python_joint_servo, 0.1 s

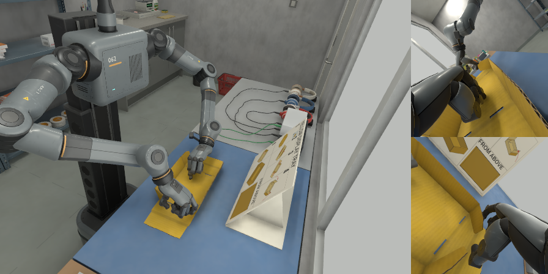R joints 45 75 -75 119 33 -51 63, 533 -232 857, -7 -11 -99, 98 20 -9, 35, tips 17 11 112, 27 81 113, 6 44 75, -13 40 67. L joints 42 49 -81 94 -18 17 58, 476 -40 835, 18 -46 -87, -7 87 -48, 0, tips 24 -44 81, 23 -47 123, 6 -44 75, -13 -40 67. Torso joints 680. Camera 829 -698 1541, -36 74 -56, 87 49 10
right.servo_j([0.782, 1.311, -1.318, 2.079, 0.569, -0.890, 1.106])
right.gripper.move(0.035)
right.move_thumb(0.017, 0.011, 0.112)
right.move_index(0.027, 0.081, 0.113)
right.move_middle(0.006, 0.044, 0.075)
right.move_ring(-0.013, 0.040, 0.067)
left.servo_j([0.729, 0.863, -1.414, 1.643, -0.307, 0.288, 1.021])
left.gripper.move(0.000)
left.move_thumb(0.024, -0.044, 0.081)
left.move_index(0.023, -0.047, 0.123)
left.move_middle(0.006, -0.044, 0.075)
left.move_ring(-0.013, -0.040, 0.067)
torso.move(0.680)

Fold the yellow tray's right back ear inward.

right.servo_j([0.728, 1.285, -1.311, 2.136, 0.440, -0.925, 1.206])
right.move_index(0.028, 0.081, 0.113)
right.move_middle(0.006, 0.044, 0.074)
left.servo_j([0.723, 0.850, -1.426, 1.616, -0.310, 0.287, 1.012])
left.move_index(0.022, -0.035, 0.118)
torso.move(0.679)
